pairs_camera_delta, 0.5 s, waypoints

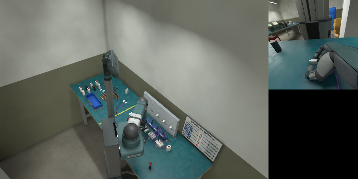R 69 548 1844, 36 93 -9, -88 30 -38, 18, tips 17 24 107, 17 70 108, 6 44 74. Base. Camera 1617, 1 -76 -65

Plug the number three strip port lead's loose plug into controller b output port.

position x=+15 y=-4 z=+9 rotation rx=-0.1 ry=+2.0 rz=+1.9 grip=+1 thumb thumb_x=+0 thumb_y=+0 thumb_z=+0 index index_x=+0 index_y=+1 index_z=+0 middle middle_x=+0 middle_y=+0 middle_z=-1
